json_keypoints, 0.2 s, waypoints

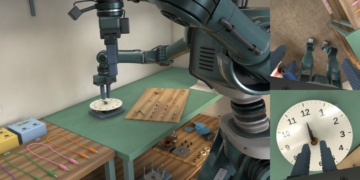R 486 -518 90, 3 -1 -100, -82 -57 -2, 20. L 392 141 410, 0 0 -100, 0 -100 0, 110. Base. Camera 352 837 571, -1 -95 -32, -100 3 -5
{"right": {"points": [482.1, -516.1, 209.5, 502.2, -506.2, 90.0, 469.4, -528.9, 89.2]}, "left": {"points": [392.1, 140.6, 530.2, 392.1, 75.6, 410.2, 392.1, 205.6, 410.2]}, "base": [0.0, 0.0, 0.000]}

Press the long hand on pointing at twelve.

{"right": {"points": [462.9, -514.0, 221.6, 483.7, -507.8, 101.9, 446.2, -521.3, 101.3]}, "left": {"points": [392.0, 140.5, 530.2, 392.0, 75.5, 410.2, 392.0, 205.5, 410.2]}, "base": [-0.1, -0.1, 0.000]}
